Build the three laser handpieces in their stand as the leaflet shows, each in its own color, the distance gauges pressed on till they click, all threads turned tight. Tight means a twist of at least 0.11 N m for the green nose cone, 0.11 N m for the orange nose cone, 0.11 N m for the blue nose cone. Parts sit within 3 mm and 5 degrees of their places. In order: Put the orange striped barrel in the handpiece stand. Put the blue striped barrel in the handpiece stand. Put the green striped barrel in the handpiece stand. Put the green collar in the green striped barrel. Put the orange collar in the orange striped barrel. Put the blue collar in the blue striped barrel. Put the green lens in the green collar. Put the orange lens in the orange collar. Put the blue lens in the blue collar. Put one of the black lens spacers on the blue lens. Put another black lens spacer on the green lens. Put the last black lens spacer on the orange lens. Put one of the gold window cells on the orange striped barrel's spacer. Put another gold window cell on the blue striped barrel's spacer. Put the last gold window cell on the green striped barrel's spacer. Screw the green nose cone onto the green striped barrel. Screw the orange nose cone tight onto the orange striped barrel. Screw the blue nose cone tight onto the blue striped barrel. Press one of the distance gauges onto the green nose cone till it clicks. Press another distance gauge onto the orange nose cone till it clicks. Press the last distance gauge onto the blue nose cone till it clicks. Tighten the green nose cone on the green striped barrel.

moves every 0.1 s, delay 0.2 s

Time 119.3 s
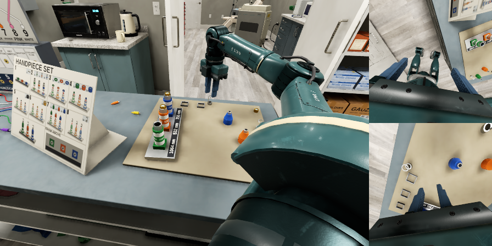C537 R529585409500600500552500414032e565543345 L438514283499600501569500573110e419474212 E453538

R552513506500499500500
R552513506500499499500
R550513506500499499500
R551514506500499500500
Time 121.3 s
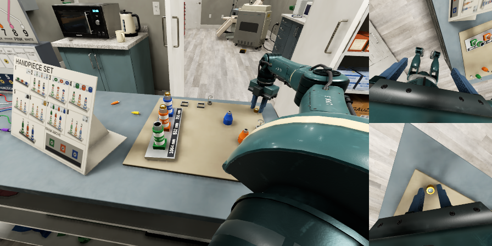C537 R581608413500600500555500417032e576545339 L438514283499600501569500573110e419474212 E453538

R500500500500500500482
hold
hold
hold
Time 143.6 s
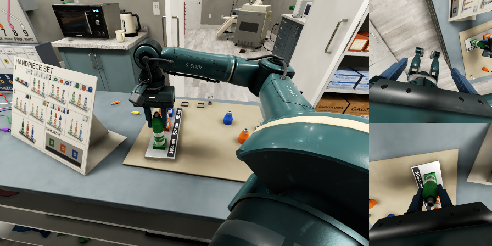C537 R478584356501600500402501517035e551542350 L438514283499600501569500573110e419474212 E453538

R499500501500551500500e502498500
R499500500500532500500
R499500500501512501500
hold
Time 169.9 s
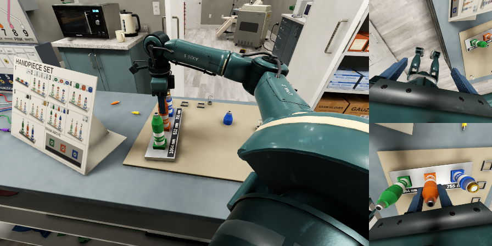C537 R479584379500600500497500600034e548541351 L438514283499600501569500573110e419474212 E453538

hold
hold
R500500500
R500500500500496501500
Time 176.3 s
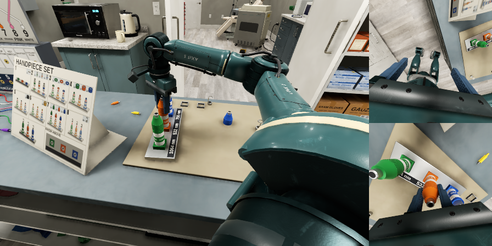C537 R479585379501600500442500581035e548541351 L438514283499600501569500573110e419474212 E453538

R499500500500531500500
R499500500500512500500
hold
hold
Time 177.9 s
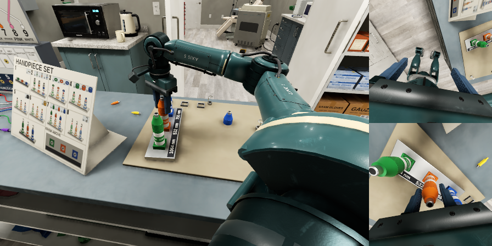C537 R479585380500600500422500563044e548541351 L438514283499600501569500573110e419474212 E453538

R500500500501445500500
R500500500500446500500
R500500500500446500500
R500500500500445500500e502497500
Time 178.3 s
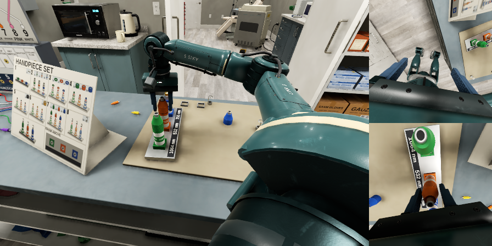C537 R479585380500600500401500486044e548541351 L438514283499600501569500573110e419474212 E453538

R500500500500445500500
R500499500500446500500
R500500500501446500500
R500500500501444500500
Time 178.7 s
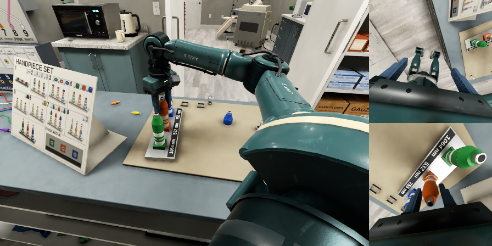C537 R479585379500600500443500418044e548540351 L438514283499600501569500573110e419474212 E453538

R500500500500445500500
R500500500500445500500
R500500500500445500500
R500500500500445500500
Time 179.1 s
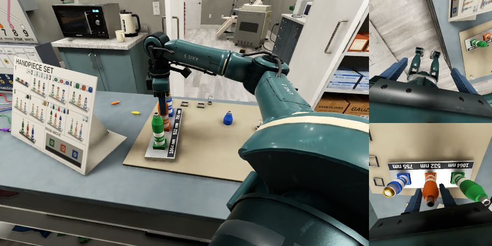C537 R479585379500600500523500403044e548541351 L438514283499600501569500573110e419474212 E453538

R500500500500445500500e500497501
R500500500500445500500
R500500500500445500500
R500500500500445500500
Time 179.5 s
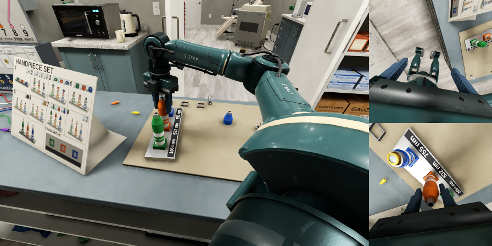C537 R479585379500600500588500452044e548540351 L438514283499600501569500573110e419474212 E453538

R500500500500444500500
R500500500501445500500
R500500500501449500500
R500500500500468500500
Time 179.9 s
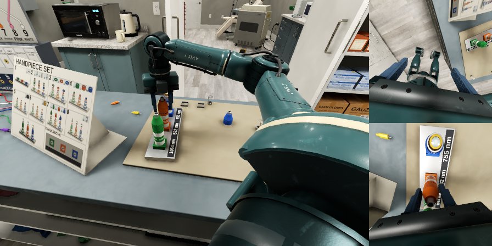C537 R479585379500600500595500532044e548540351 L438514283499600501569500573110e419474212 E453538

R500500500500489500500
hold
R500500500500500500481
hold
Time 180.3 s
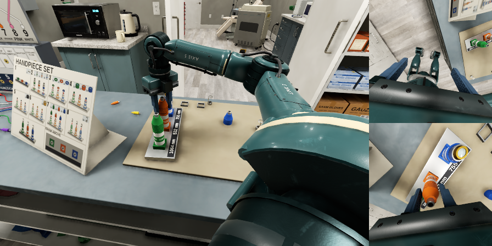C537 R479585379500600500575500566044e548541351 L438514283499600501569500573110e419474212 E453538

hold
hold
R500500500500504500500
R500500500500523500500e500497501
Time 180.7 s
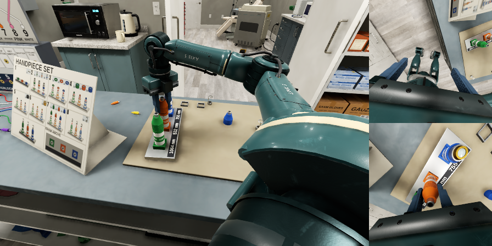C537 R479585379500600500575500566035e548541351 L438514283499600501569500573110e419474212 E453538

R500500500500544500500
R500500500500553500500
R500500500499554500500
R500500500499556500500
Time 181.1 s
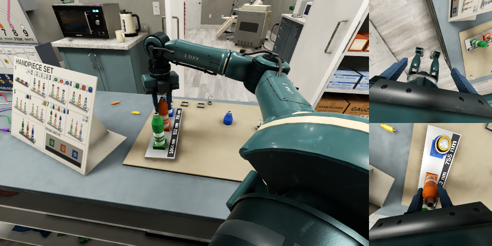C537 R479585379500600500596500527035e548540351 L438514283499600501569500573110e419474212 E453538

R499500500500555500500
R499500499500555500500
R499500500500556501500e501497501
R499500500500555501500
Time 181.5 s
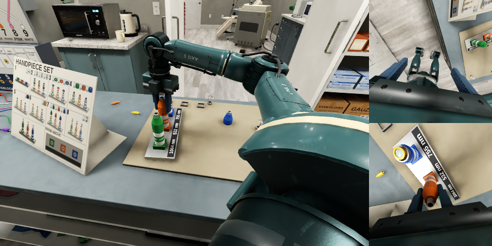C537 R479585380500600500590500457035e548541351 L438514283499600501569500573110e419474212 E453538

R499500500500554501500
R499500500500555501500
R499500500500555501500
R499500500500554501500
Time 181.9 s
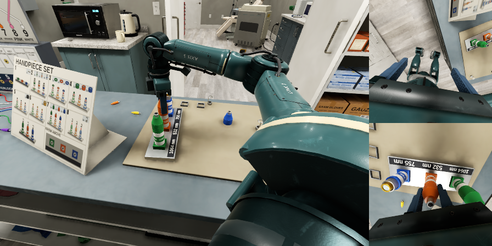C537 R479585379501600500518500402035e547540351 L438514283499600501569500573110e419474212 E453538

R499500500500555501500
R500500500500556501500
R499500500500555501500e502498500
R499500500500555501500
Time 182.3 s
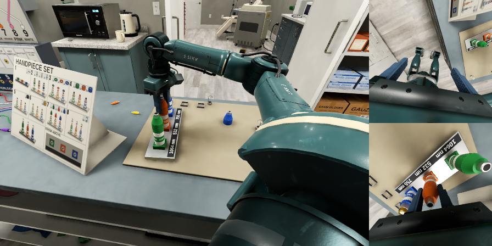C537 R479585379501600500440500420035e547541351 L438514283499600501569500573110e419474212 E453538

R499500500500556501500
R499500500500555501500
R499500500500554501500
R499500500500555501500
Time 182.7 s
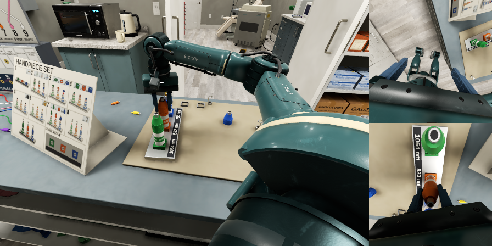C537 R479585379501600500400501491035e548541351 L438514283499600501569500573110e419474212 E453538

R499500501500555501500
R499500501500555501500e501498500
R499500501500555501500
R499500500500555501500
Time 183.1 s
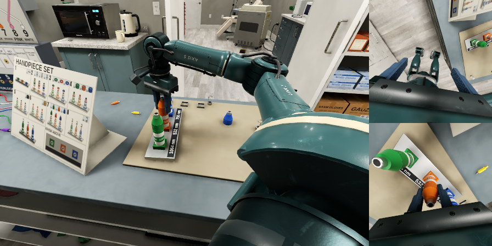C537 R479585379501600500426501567035e548541351 L438514283499600501569500573110e419474212 E453538

R499500500500551501500
R500500500500532500500
R500500501500511500500
hold
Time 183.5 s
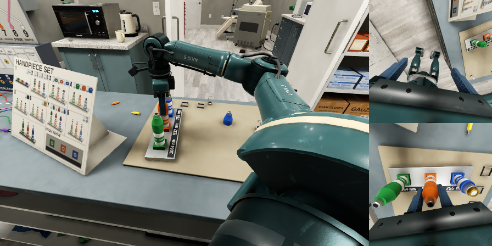C537 R479585379500600500493500600035e548541351 L438514283499600501569500573110e419474212 E453538

hold
R500500500501500501510
R500500500501500500509
R500500500500500500500
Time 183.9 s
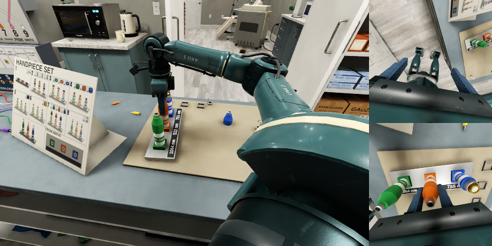C537 R479585379500600499497501600035e547542351 L438514283499600501569500573110e419474212 E453538

hold
R500500500500496500500
R500500500500477500500
R500500500500457500500
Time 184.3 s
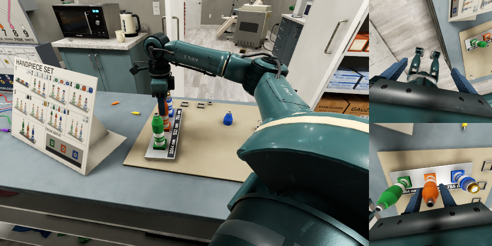C537 R479585379500600500497500600044e548542351 L438514283499600501569500573110e419474212 E453538

R500500500500447500500
R500500500501445500500e501497500
R500500500501444500500
R500500500500444500500
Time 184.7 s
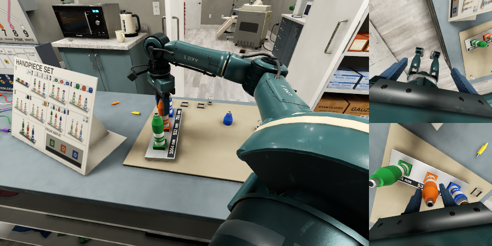C537 R479585379500600500438500578044e548542351 L438514283499600501569500573110e419474212 E453538

R500501500500446500500
R500500500500446500500
R501500500500445500500
R500500500501444500500
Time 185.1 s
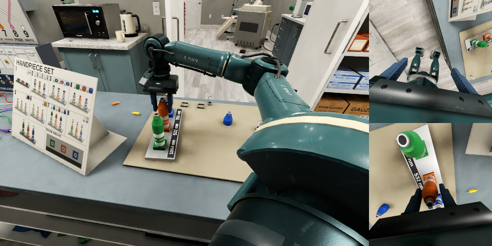C537 R479586379500600500400500507044e548542351 L438515283499600501569500573110e419474212 E453538

R500500500501445500500
R500500500500446500500
R500500500500446500500e500497501
R500500500500445500500
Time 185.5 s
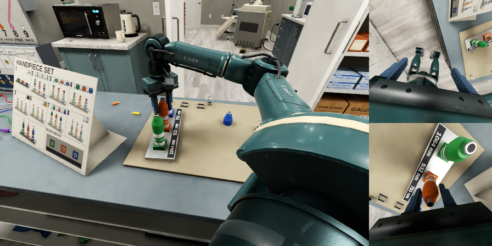C537 R479586379500600500428500431044e548542351 L438515283499600501569500573110e419474212 E453538

R500499500500444500500
R500500500500445500500
R500501500500445500500
R500500500500445500500
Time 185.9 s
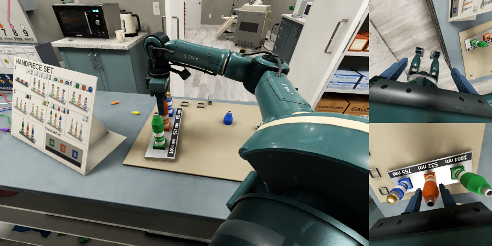C537 R479585379500600500503500400044e548540351 L438514283499600501569500573110e419474212 E453538

R500500500500445500500
R500500500500445500500e500497501
R500500500500445500500
R500499500500445500500
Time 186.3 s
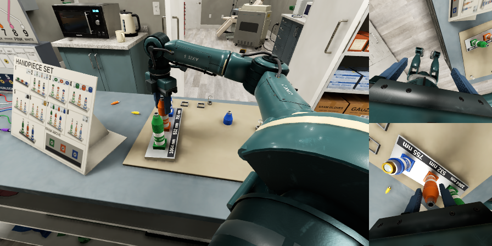C537 R479585379500600500576500434044e548541351 L438514283499600501569500573110e419474212 E453538

R500500500500445500500
R500500500500446500500
R500500500500447500500
R500500500500452500500
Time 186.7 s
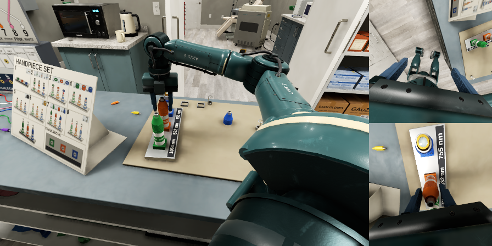C537 R479585379500600500599500512044e548540351 L438514283499600501569500573110e419474212 E453538

R500500500500470500500
hold
R500500500500499500500
R500500500500500500481
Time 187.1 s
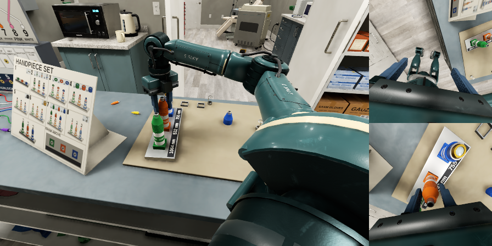C537 R479585379500600500578500563044e548541351 L438514283499600501569500573110e419474212 E453538

hold
hold
hold
R500500500500504500500
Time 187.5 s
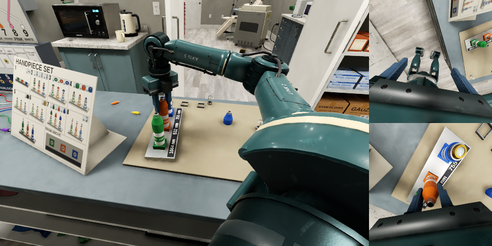C537 R479585379500600500578500563035e548541351 L438514283499600501569500573110e419474212 E453538

R500500500500523500500
R500500500500544500500e501497501
R500500500500553500500
R500500500500555500500
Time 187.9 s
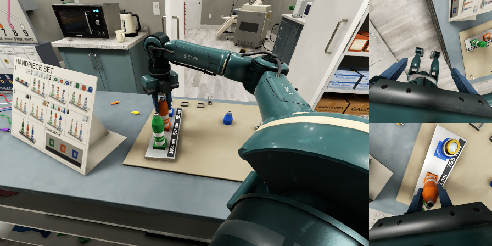C537 R479585379500600500590500543034e548541351 L438514283499600501569500573110e419474212 E453538

R500500500500555500500
R499500500500555500500
R499500500500555500500
R499500500500556501500
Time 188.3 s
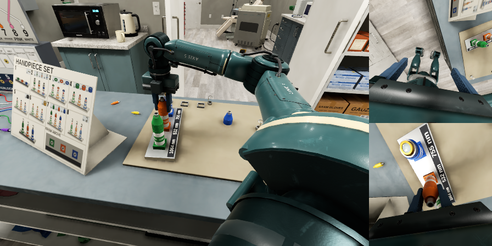C537 R479585379500600500593500463034e548540351 L438514283499600501569500573110e419474212 E453538

R500500500500555501500
R499500500500555501500e501497501
R499500500500555501500
R499500500500555501500
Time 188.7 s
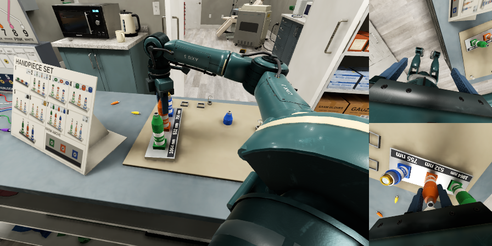C537 R479585379501600500535500406034e548541351 L438514283499600501569500573110e419474212 E453538

R499500500500555501500
R499500500500555501500
R499500500500554500500
R499500500500555500500
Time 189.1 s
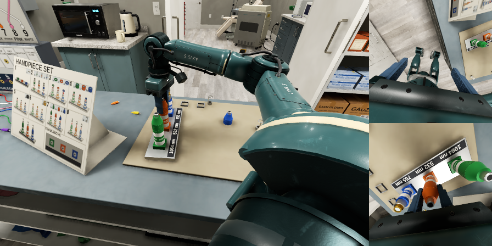C537 R479585379500600500454500411034e548540351 L438514283499600501569500573110e419474212 E453538

R500501500500555501500
R500501500500555501500e502498500
R499500500500555501500
R499500500500555500500
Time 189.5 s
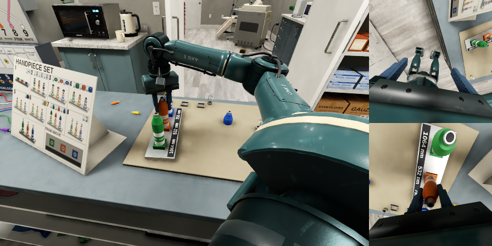C537 R479585379501600500407501463034e548541351 L438514283499600501569500573110e419474212 E453538

R499500500500555501500
R499500500500555501500
R499500501500555501500
R499500501500551501500
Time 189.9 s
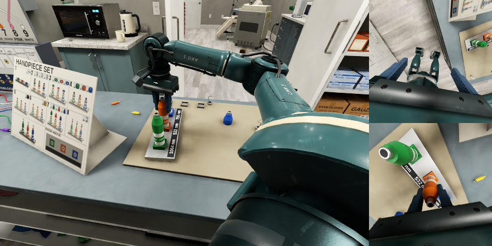C537 R479585379501600500416501554034e548541351 L438514283499600501569500573110e419474212 E453538

R500500501500533501500
R500500500500513501500
hold
hold
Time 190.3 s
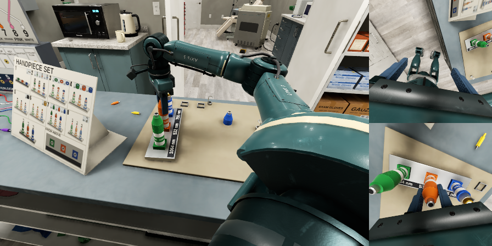C537 R479585379501600500460501591034e547542351 L438514283499600501569500573110e419474212 E453538

R500500501500501500510
hold
hold
hold
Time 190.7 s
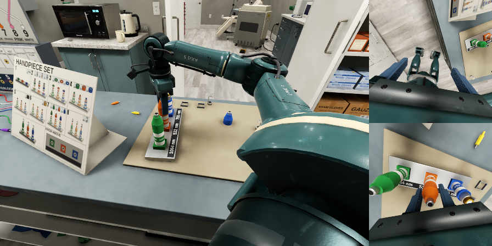C537 R479585380501600500461500592044e547542351 L438514283499600501569500573110e419474212 E453538

R500499499
R500493499500499500500
R500484500e500492501
R501471500500497501500e498486500
R505463500500494500500e499487500
